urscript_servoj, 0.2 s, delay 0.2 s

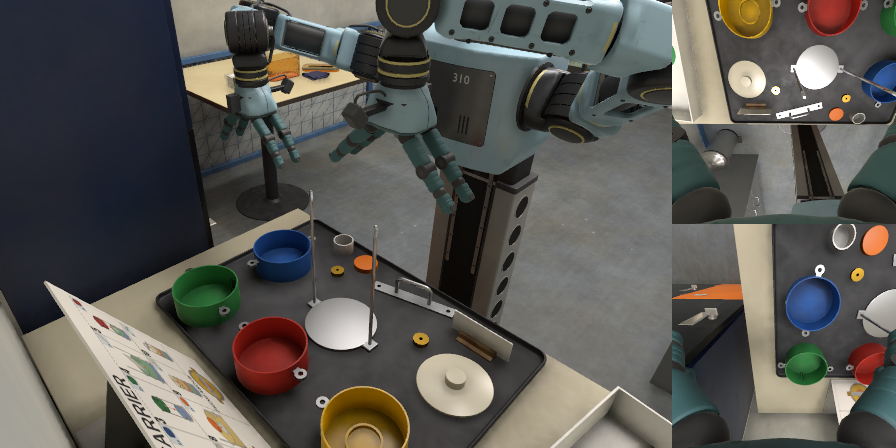R joints 112 56 -96 114 -74 97 147, 420 -210 246, 0 0 -100, -2 100 0, 112, tips 19 -89 117, 19 90 116, -19 90 116, -19 -90 116. L joints 130 39 -107 93 -60 98 -38, 460 167 336, 0 0 -100, 0 -100 0, 112, tips 19 95 113, 19 -95 113, -19 -95 113, -19 95 113. Torso joints 673. Base. Camera 891 513 629, -57 -61 -55, -73 69 0
servoj([1.9582, 0.9850, -1.6763, 1.9860, -1.2879, 1.6845, 2.5583]) # right
rq_move(0) # right
set_thumb([0.019, -0.089, 0.117]) # right
set_index([0.019, 0.090, 0.116]) # right
set_middle([-0.019, 0.090, 0.116]) # right
set_ring([-0.019, -0.090, 0.116]) # right
servoj([2.2607, 0.6776, -1.8621, 1.6224, -1.0388, 1.7058, -0.6674]) # left
rq_move(0) # left
set_thumb([0.019, 0.095, 0.113]) # left
set_index([0.019, -0.095, 0.113]) # left
set_middle([-0.019, -0.095, 0.113]) # left
set_ring([-0.019, 0.095, 0.113]) # left
set_torso([0.673])
set_base([0.000, 0.000, 0.0000])

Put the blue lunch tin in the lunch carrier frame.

servoj([1.8164, 0.9092, -1.7278, 2.0199, -1.4223, 1.5362, 2.3572]) # right
set_thumb([0.019, -0.073, 0.127]) # right
set_index([0.019, 0.074, 0.126]) # right
set_middle([-0.019, 0.074, 0.126]) # right
set_ring([-0.019, -0.074, 0.126]) # right
set_thumb([0.019, 0.094, 0.113]) # left
set_base([0.000, 0.000, 0.0001])
